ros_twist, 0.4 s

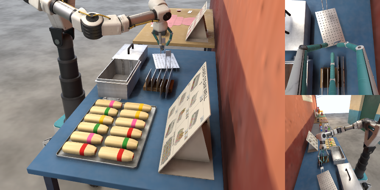R 596 158 187, -3 48 -88, 93 -30 -20, 35, tips 0 -24 200, 20 12 200, -20 12 200. Base. Camera 1038 -1284 689, -33 81 -49, 93 37 -1

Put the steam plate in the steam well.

twist: {linear: {x: 0.026, y: 0.069, z: -0.008}, angular: {x: 0.04, y: -0.20, z: 0.35}}
gripper: {position: 0.035}
thumb: {thumb_x: 0.000, thumb_y: 0.000, thumb_z: 0.000}
index: {index_x: 0.000, index_y: 0.000, index_z: 0.000}
middle: {middle_x: 0.000, middle_y: 0.000, middle_z: 0.000}
cmd_vel: {linear: {x: 0.000, y: 0.000}, angular: {z: 0.000}}
